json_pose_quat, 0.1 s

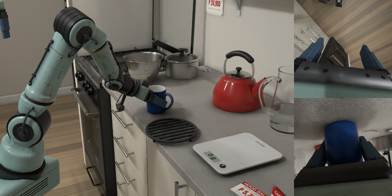R 393 -409 46, 69 -44 -57, 54 84 0, 80. L 205 174 313, 0 0 -100, 0 100 0, 94. Camera -747 -862 545, 85 37 -37, 39 -92 -3
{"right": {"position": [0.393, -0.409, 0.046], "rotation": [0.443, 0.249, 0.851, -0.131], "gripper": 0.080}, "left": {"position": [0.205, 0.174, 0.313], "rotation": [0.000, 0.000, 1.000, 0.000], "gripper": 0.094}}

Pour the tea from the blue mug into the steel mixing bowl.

{"right": {"position": [0.393, -0.408, 0.049], "rotation": [0.442, 0.250, 0.851, -0.131], "gripper": 0.070}, "left": {"position": [0.206, 0.173, 0.313]}}
